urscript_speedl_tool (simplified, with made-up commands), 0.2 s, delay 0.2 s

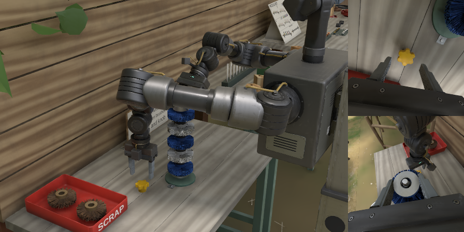R 26 601 1460, -49 64 -60, -78 0 63, 54. L -116 839 1376, 0 100 0, 91 0 -41, 66. Camera 914, 0 41 91, 100 0 0

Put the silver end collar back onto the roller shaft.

right: speedl(in_tool([0.000, 0.000, 0.000, 0.00, 0.00, 0.00]), a=5)
right: rq_move(69)
left: speedl(in_tool([0.003, 0.001, 0.081, 0.00, 0.00, 0.00]), a=5)
left: rq_move(102)
